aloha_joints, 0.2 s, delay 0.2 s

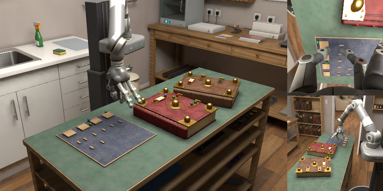R joints 54 41 -2 96 -11 51 -59, 387 -480 985, 0 0 -100, 98 -21 0, 23, tips 0 -24 176, 30 124 158, 0 22 178, -30 124 157. Torso joints 867. Base. Camera 1200 -1557 1616, -48 77 -42, 85 53 0
[0.941, 0.713, -0.042, 1.672, -0.193, 0.888, -1.028, 0.15, 0.000, -0.024, 0.176, 0.030, 0.124, 0.158, 0.000, 0.022, 0.178, -0.030, 0.124, 0.157, 0.867, 0.000, 0.000, 0.000]

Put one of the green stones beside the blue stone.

[1.087, 0.840, -0.042, 1.457, -0.222, 0.987, -1.213, 0.15, 0.000, -0.024, 0.176, 0.030, 0.125, 0.157, 0.000, 0.022, 0.178, -0.030, 0.124, 0.156, 0.867, 0.000, 0.000, 0.000]
